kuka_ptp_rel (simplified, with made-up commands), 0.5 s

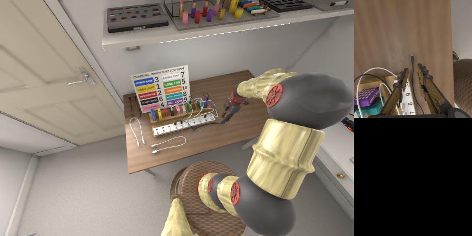R joints 18 -5 45 97 0 44 -117, 478 -146 88, -1 0 -100, -99 -15 1, 27. Torso joints 122. Base. Camera 42 191 817, 51 0 -86, 1 -100 0

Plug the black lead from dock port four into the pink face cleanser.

PTP_REL {A1 0.64, A2 4.34, A3 3.18, A4 -1.15, A5 0.33, A6 -6.42, A7 -2.53}
